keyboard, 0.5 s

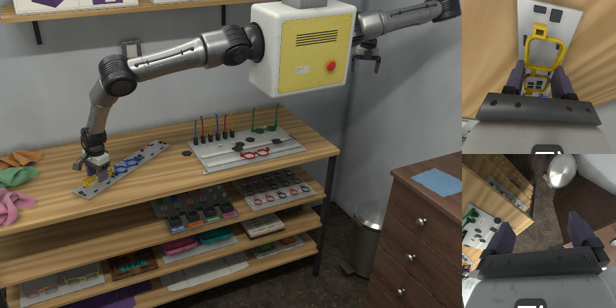R 608 653 1862, 0 100 0, 98 0 -18, 94. L -507 902 1359, -9 100 1, -83 -8 55, 49. Base. Camera 959, 0 51 86, 100 0 0

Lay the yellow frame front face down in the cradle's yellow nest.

L> a5 f12 s2 q1 x5
